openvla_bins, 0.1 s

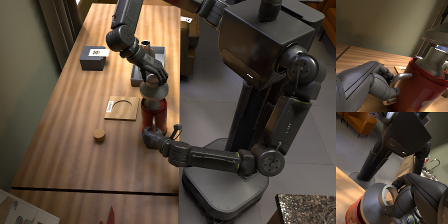R -53 -116 1014, -2 67 75, 100 4 -1, 48, tips 12 12 105, 18 72 106, 3 72 105, -11 65 102, -23 66 92. L -57 68 1088, 1 -31 95, 100 3 0, 12, tips 13 -27 104, 18 -52 105, 3 -51 105, -11 -52 102, -23 -54 91. Base. Camera 964, 2 -67 -74

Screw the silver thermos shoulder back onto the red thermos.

128 128 128 128 128 128 104 128 128 128 128 128 128 128 128 128 128 128 128 128 128 128 128 128 128 128 128 128 38 128 128 128 128 128 128 128 128 128 128 128 128 128 128 128 128 128 128
